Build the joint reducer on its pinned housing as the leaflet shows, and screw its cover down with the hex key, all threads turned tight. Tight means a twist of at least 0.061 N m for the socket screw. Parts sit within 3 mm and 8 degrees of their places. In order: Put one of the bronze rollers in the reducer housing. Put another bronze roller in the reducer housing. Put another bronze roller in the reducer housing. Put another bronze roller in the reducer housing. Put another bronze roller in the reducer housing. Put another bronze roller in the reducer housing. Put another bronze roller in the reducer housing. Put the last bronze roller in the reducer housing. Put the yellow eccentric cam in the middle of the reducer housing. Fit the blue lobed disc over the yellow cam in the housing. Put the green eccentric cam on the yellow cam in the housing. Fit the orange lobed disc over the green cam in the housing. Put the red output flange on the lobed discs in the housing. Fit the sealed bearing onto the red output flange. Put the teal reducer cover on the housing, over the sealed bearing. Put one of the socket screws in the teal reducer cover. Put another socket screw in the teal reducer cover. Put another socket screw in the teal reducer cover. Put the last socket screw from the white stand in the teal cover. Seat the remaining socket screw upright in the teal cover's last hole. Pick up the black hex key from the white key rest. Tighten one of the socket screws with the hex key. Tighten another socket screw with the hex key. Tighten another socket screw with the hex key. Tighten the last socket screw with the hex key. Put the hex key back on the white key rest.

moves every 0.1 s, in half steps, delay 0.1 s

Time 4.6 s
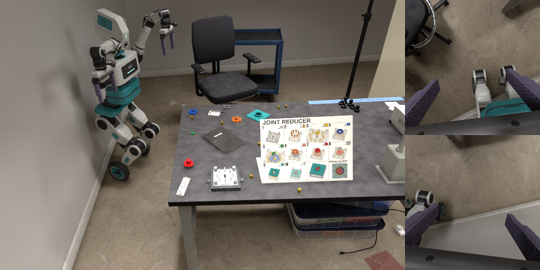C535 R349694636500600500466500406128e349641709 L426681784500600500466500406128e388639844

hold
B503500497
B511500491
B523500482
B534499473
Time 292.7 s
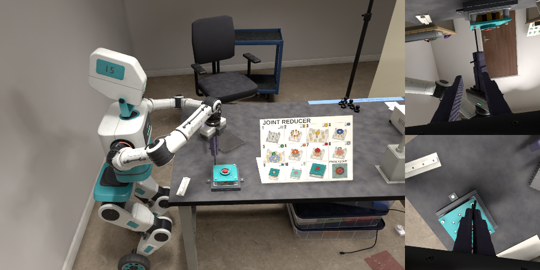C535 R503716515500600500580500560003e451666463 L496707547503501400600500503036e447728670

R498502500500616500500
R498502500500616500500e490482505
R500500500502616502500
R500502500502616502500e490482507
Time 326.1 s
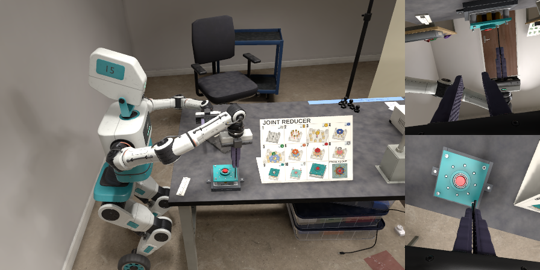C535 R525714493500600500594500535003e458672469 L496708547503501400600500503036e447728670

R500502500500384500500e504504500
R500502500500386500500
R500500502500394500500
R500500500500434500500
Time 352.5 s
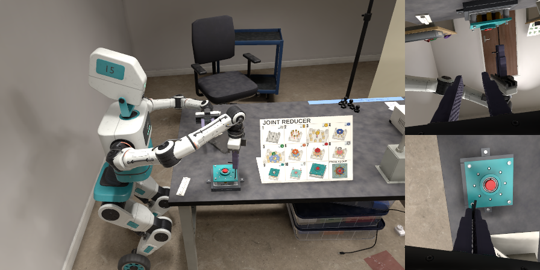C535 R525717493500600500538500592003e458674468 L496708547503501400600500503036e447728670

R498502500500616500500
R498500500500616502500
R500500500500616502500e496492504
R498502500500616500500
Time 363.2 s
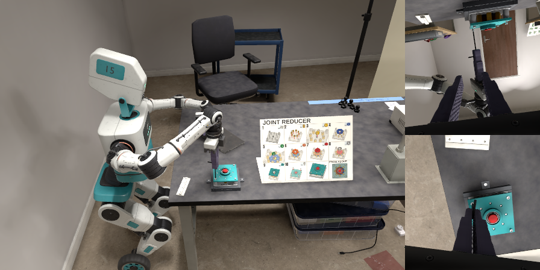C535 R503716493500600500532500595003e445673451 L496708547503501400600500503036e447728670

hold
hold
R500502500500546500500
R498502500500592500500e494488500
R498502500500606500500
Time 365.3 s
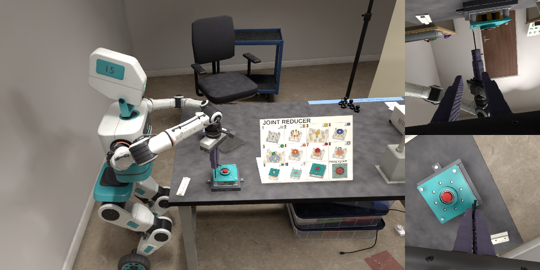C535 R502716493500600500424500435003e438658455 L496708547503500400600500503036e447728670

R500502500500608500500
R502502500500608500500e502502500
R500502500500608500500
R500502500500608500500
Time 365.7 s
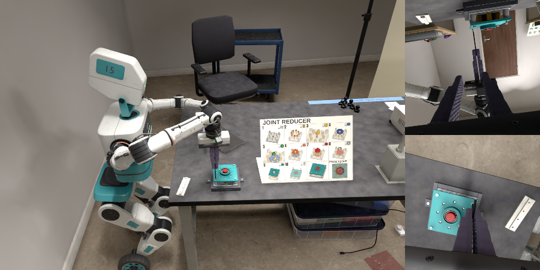C535 R502716493500600500401500512003e438658456 L496708547503501400600500503036e447728670

R500500500500600500500
R500492500500556500500
R500482500500502500500e497490508
R500480500500446500500e502500502
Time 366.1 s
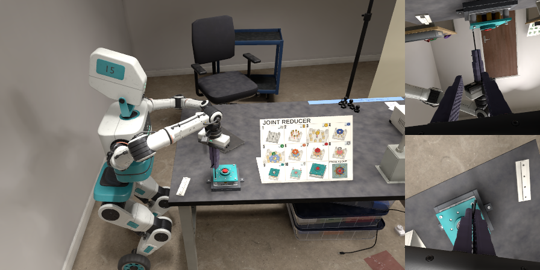C535 R502714493500600500414500551003e437656457 L496708547503501400600500503036e447728670

R500492500500404500500e508512493
R500500498500388500500e509518489
R498500498500386500500
R498502500500386500500
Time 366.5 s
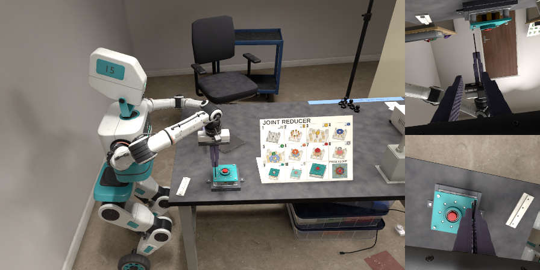C535 R502713493500600500403500474003e439660455 L496708547503501400600500503036e447728670

R500502500500386500500e508512495
R500502500500384500500e504504500
R500500500498384500500
R500502498498386500500
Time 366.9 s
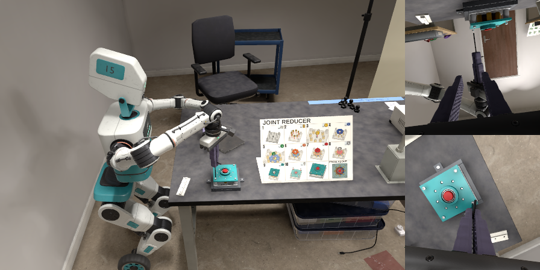C535 R502714493500600500459500409003e440663454 L496708547503501400600500503036e447728670

R500502498500386500500e506514494
R500502500500386500500
R500500500500386500500
R500502500500386500500e506514496
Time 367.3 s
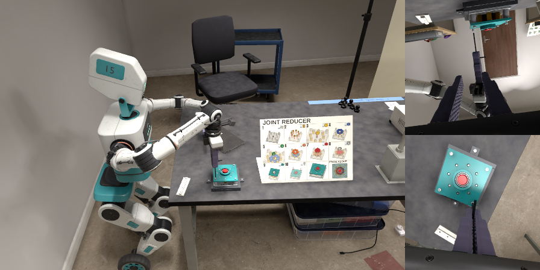C535 R502714493500600500544500410003e442667452 L496708547503501400600500503036e447728670

R500502498500386500500
R500500500500384498500e506512496
R502502500500384500500
R502502500500386500500
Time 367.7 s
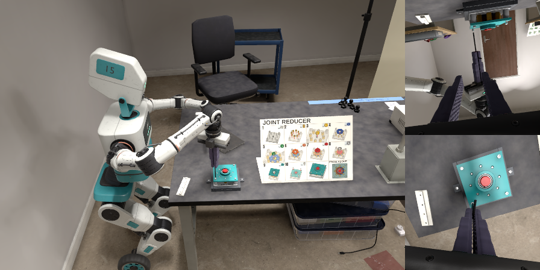C535 R502714493500600500597500477003e444670451 L496707547503501400600500503036e447728670

R502502500500386500500e506512498
R500502500500386500500
R500500500500386498500e504508498
R500502500500384498500e500502498
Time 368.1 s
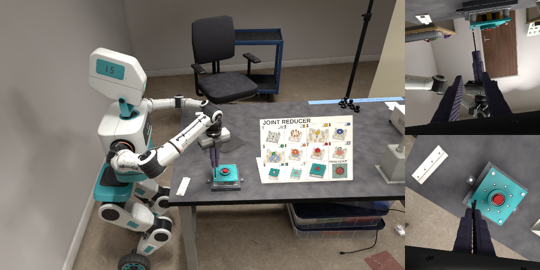C535 R502715493500600500580500560003e445672451 L496708547503501400600500503036e447728670

R500502502500384500500e498496500
R500502502500386500500
R500500500500394500500e504506500
R500502500500434500500
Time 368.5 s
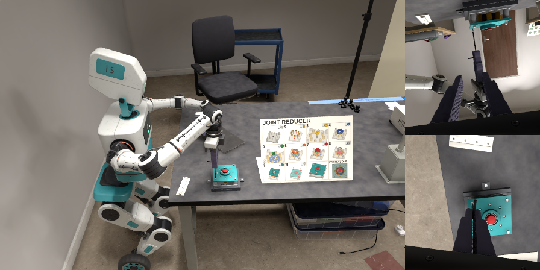C535 R502715493500600500506500600003e446673451 L496708547503501400600500503036e447728670

R500500502500478500500
R500500500
hold
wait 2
R502500500
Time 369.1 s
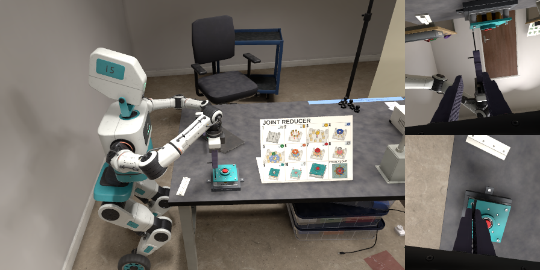C535 R502715493500600500497500600003e446673451 L496708547503501400600500503036e447728670

hold
R502502500
R500504500
R500506500
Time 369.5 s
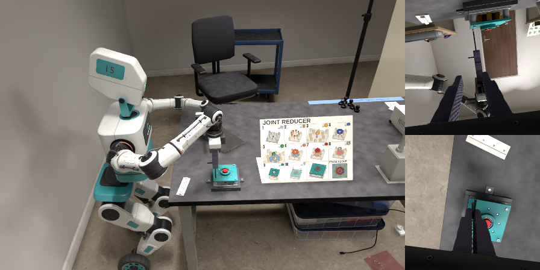C535 R503715493500600500497500600003e446673451 L496708547503501400600500503036e447728670

R500506500
R500506500
hold
hold
R500502500500548500500
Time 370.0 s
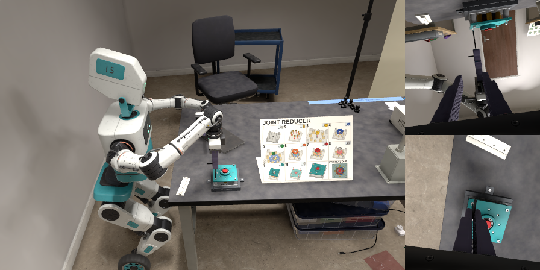C535 R503716493500600500497500600003e446674451 L496708547503501400600500503036e447728670

R498500500500598500500e492492499
R498500500500614500500
R498502500500616500500e490486501
R498502500502616500500
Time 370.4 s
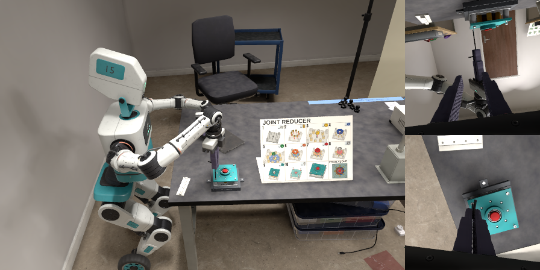C535 R502716493500600500562500579003e444671451 L496708547503501400600500503036e447728670

R498500500502616502500e492486503
R498500500502616502500
R498500502500616502500
R500500502500616502500e492484505
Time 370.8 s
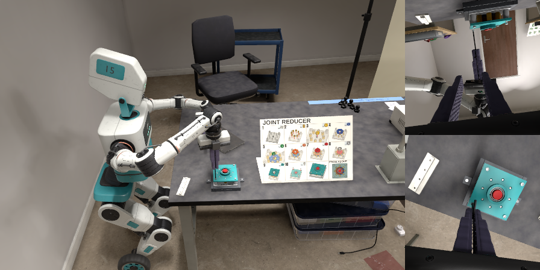C535 R502716493500600500600500501003e443669451 L496708547503501400600500503036e447728670

R500500502500616500500
R500500502502616500500e490484503
R500502502502616500500
R500502502500616500500e492486505
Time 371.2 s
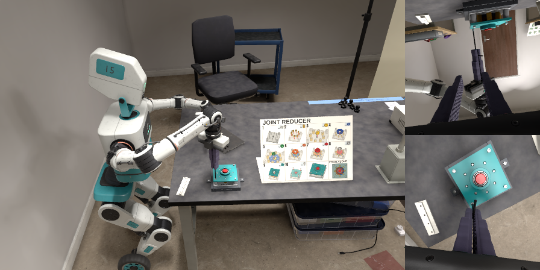C535 R502716493500600500563500423003e441665452 L496708547503501400600500503036e447728670

R500502502500614500500
R500502500502614500500e490482507
R500502500502616500500
R500502502500616500500
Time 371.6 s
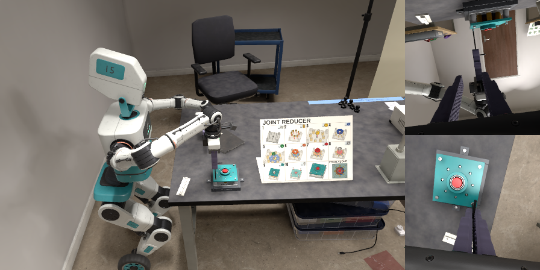C535 R502716493500600500480500402003e439661454 L496708547503501400600500503036e447728670

R500502502500616500500e491480511
R500502500500616500500e494488506
R500500500500616500500
R502502500502616502500e502502500
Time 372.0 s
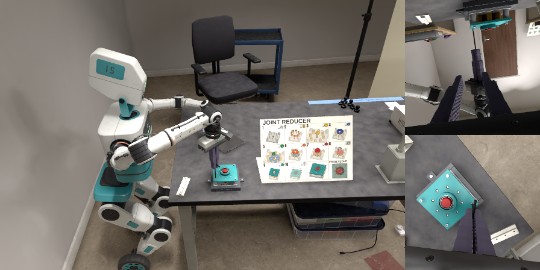C535 R502716493500600499411500454003e438658455 L496708547503501400600500503036e447728670

R500502500502616500500
R500502500500616500500
R500500500500606500500
R500490500500560502500
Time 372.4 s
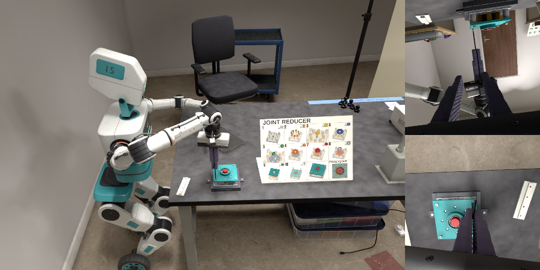C535 R502716493500600500408500539003e437657456 L496707547503501400600500503036e447728670

R500482500500504500500
R498482500500446500500
R500492500500404500500e508512493
R502500500500388500500e507514491
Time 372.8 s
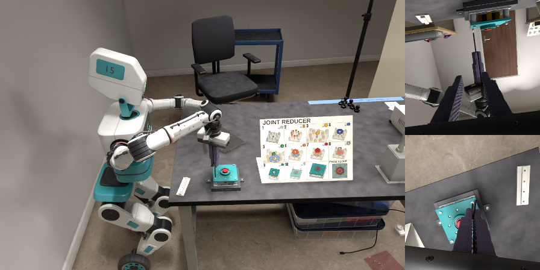C535 R502713493500600500404500528003e438658456 L496707547503501400600500503036e447728670

R500500500500386500500
R498502500500386500500
R498502498500386500500e504512494
R500502498500384500500
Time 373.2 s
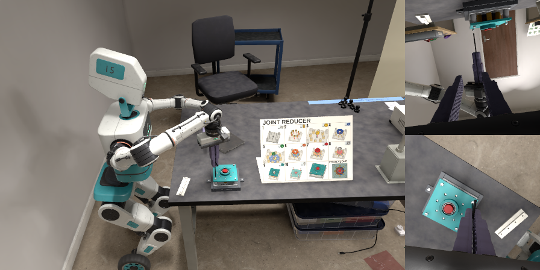C535 R502714493500600500417500444003e440662454 L496708547503501400600500503036e447728670

R500500500498384500500e506510498
R500502500498386500500
R500502500500386500500e506514494
R500502498500386500500
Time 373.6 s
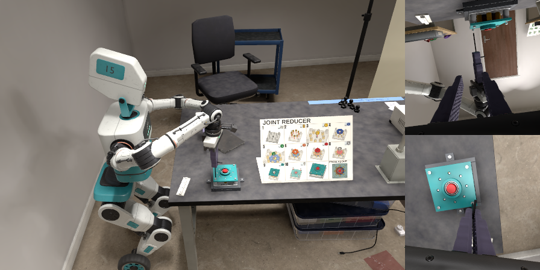C535 R502714493500600500491500400003e441665453 L496708547503501400600500503036e447728670

R500502498500386500500
R500502500500384500500e506514496
R500502500500384500500
R500500500500386498500e508512497
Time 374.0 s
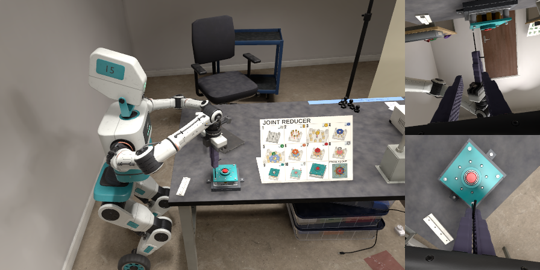C535 R502714493500600500572500430003e443668452 L496708547503501400600500503036e447728670

R502502498500386498500
R500502500500386500500e506512498
R502502500500386500500
R502500502500386500500e506510500
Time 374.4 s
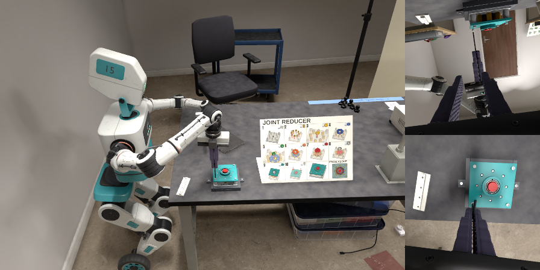C535 R502715493500600500599500510003e445671451 L496708547503501400600500503036e447728670

R500502500500386500500
R500500500500384498500e502504500
R500502500500384498500e496494500
R500500502500386500500
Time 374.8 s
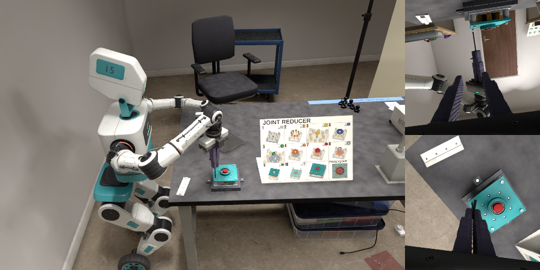C535 R502715493500600500555500584003e445672451 L496708547503501400600500503036e447728670

R500502502500394500500e506506500
R500502500500434500500
R500500500500478500500
R500500500
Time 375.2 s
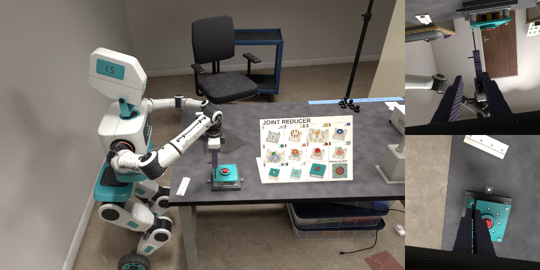C535 R502715493500600500496500600003e446673451 L496708547503501400600500503036e447728670

R500500500500500500500
R500500500
R502500500
hold
R502502500
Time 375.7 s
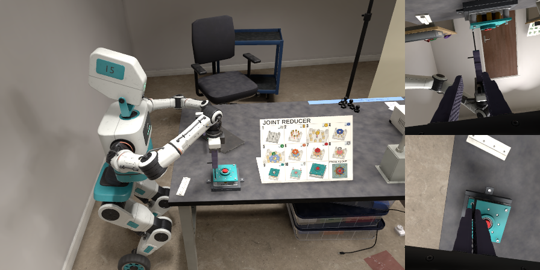C535 R503715493500600500496500600003e446673451 L496708547503501400600500503036e447728670

R500504500
R500506500
R500508500
hold
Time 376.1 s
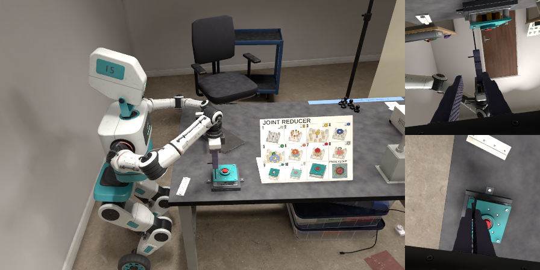C535 R503716493500600500496500600003e446674451 L496708547503501400600500503036e447728670

hold
R500502500500550500500
R498500500500598500500e492490501
R498500500500614500500
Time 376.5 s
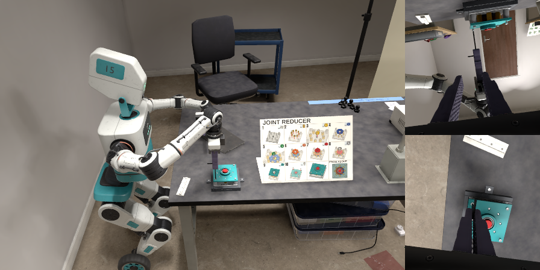C535 R503716493500600500522500598003e445673451 L496708547503501400600500503036e447728670

R498500500500616500500e492486501
R498502500500616502500
R498502500502616502500e494486502
R498500500502616500500
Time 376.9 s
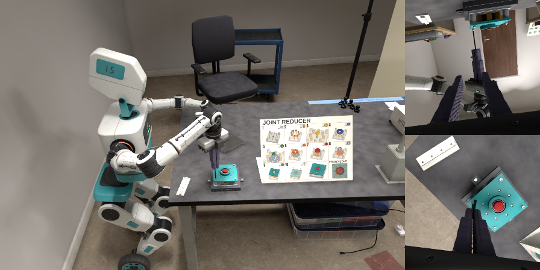C535 R502716493500600500590500544003e443670451 L496707547503501400600500503036e447728670

R498502502500616500500
R500502502500616502500e494484506
R500500502502616502500
R500500502502616500500
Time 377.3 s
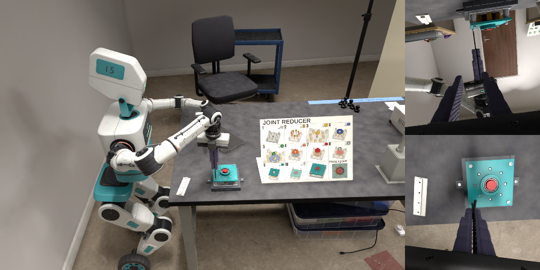C535 R502716493500600499591500458003e442667452 L496708547503501400600500503036e447728670

R500502502502616500500e490484505
R500500502500616500500
R500500502500616500500
R500500500502616500500e490482505
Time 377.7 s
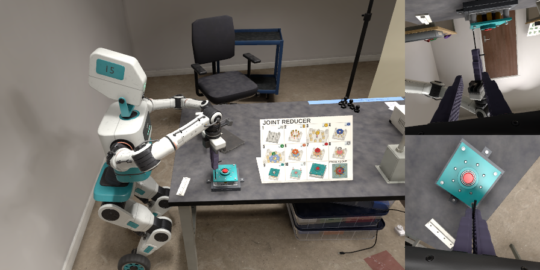C535 R502716493500600499524499403003e440664453 L496708547503501400600500503036e447728670

R500502500502616500500
R500502502500616500500e491480509
R500500502500616500500
R500500500500616500500
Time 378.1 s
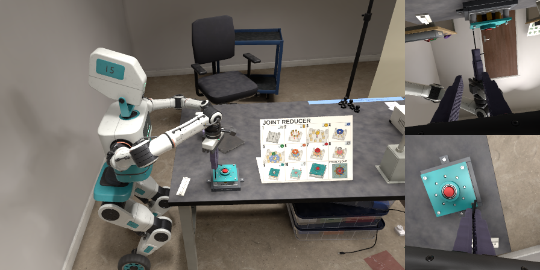C535 R502716493500600500440500420003e438659455 L496708547503501400600500503036e447728670

R502500500500616500500
R502500500500616500500e500500502
R500500500500616500500
R500500500502616500500
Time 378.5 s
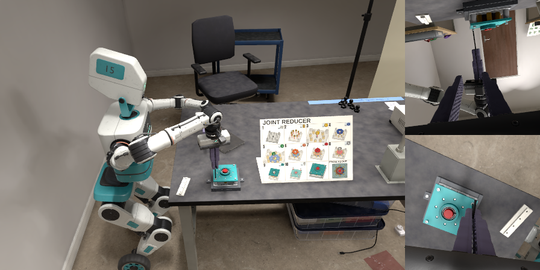C535 R502716493500600499400500497003e438658456 L496708547503501400600500503036e447728670

R500500500500606500500
R500490500500560500500
R500482500500504500500
R500482500500446500500
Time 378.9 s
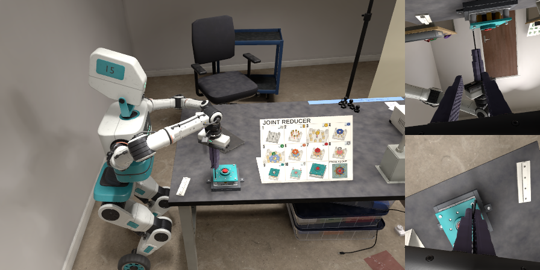C535 R502715493500600500415500553003e437656457 L496708547503501400600500503036e447728670

R500494500500404500500
R500500500500388500500e509518489
R498502500500386500500
R498500500500386500500e507516491
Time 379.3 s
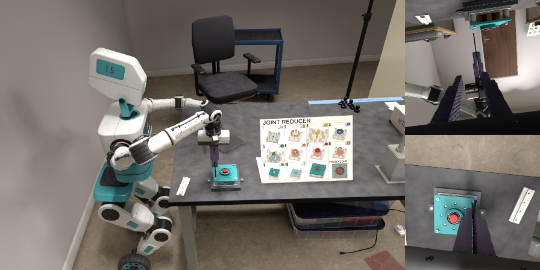C535 R502713493500600500401500484003e439660454 L496708547503501400600500503036e447728670

R500502498500384500500e504508498
R500502500500384500500
R500502500498386500500e508514495
R500502498498386500500
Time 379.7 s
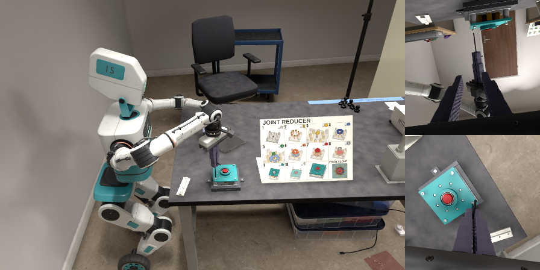C535 R502714493500600500450500414003e440663453 L496708547503501400600500503036e447728670

R500500500500386500500e508514493
R500502498500386500500
R500502498500386500500
R500502500500384500500e506514498
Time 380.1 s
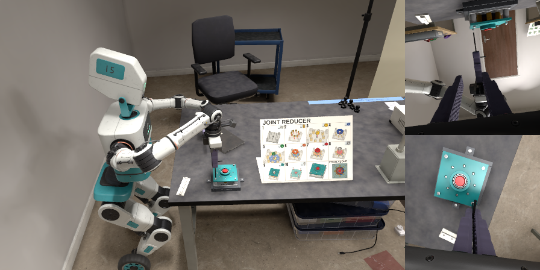C535 R502714493500600500534500406003e443667452 L496708547503501400600500503036e447728670

R500502500500384500500
R500500500500386498500e508512497
R502502498500386498500
R500502500500386500500e506510498
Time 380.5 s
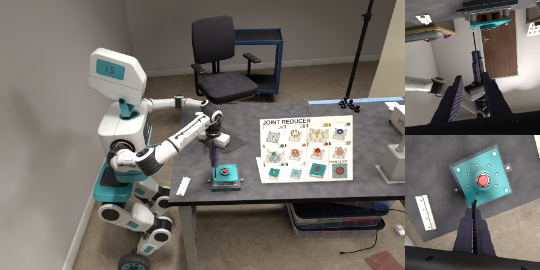C535 R502714493500600500594500467003e444670451 L496707547503501400600500503036e447728670

R500502500500386500500
R500500502500384500500
R502502500500384500500e506512500
R502502500500386498500e500496502
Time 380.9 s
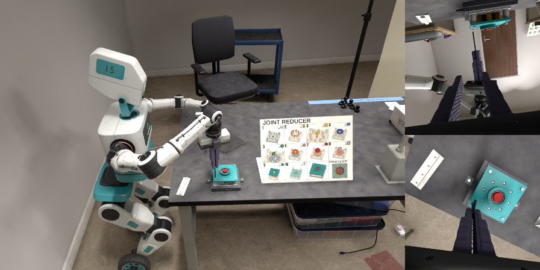C535 R502715493500600500585500552003e446673451 L496708547503501400600500503036e447728670

R500500502500386498500e496492500
R500500502500386498500
R500502500500394500500
R500502500500434500500e502504500
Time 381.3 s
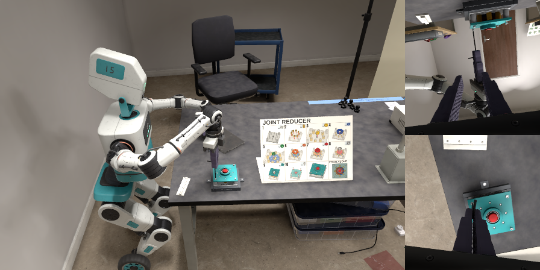C535 R502715493500600500515500599003e446674451 L496708547503501400600500503036e447728670

R500500500500478500500
hold
hold
R502502500
R502504500
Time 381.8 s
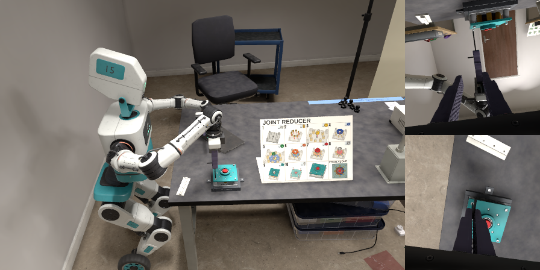C535 R502715493500600500496500600003e446673451 L496708547503501400600500503036e447728670

R500506500
R500508500
R500506500
hold
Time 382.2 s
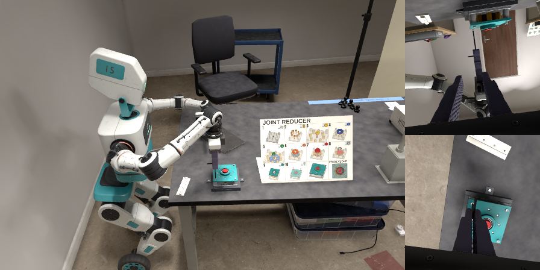C535 R503716493500600500496500600003e446674450 L496708547503501400600500503036e447728670

hold
R500502500500548500500
R498502500500598500500e494490500
R498502500500614500500
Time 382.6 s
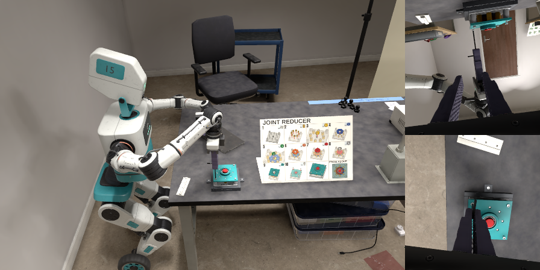C535 R502716493500600500532500595003e445673450 L496708547503501400600500503036e447728670

R498502500500616502500e494488502
R500502500502616502500
R498502500500616502500e492486503
R498502500500616500500
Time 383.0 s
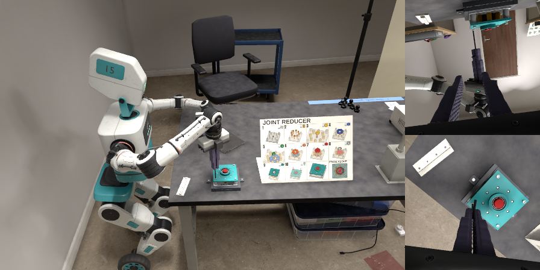C535 R502716493500600500594500534003e444670451 L496708547503501400600500503036e447728670

R498502502500616500500
R500502502502616502500e492486505
R500502502502616502500
R500502502500616500500
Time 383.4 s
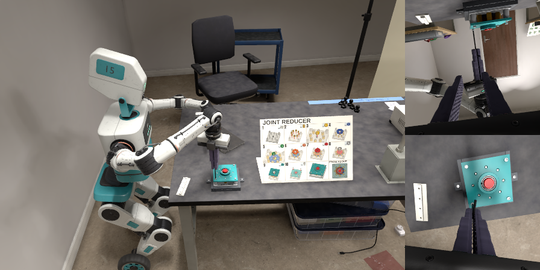C535 R502716493500600500586500448003e442667452 L496708547503501400600500503036e447728670

R500502502500616500500e492482505
R500502502502616500500
R500502502502616500500e490484505
R500502502502616500500
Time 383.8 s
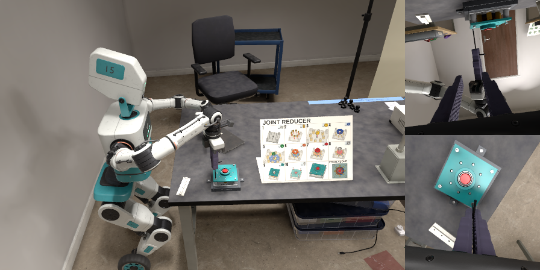C535 R502716493500600500513500401003e440664453 L496708547503501400600500503036e447728670

R500502502500616500500e491482509
R500502500500614500500
R500502500502614500500e490482507
R500502500502616500500
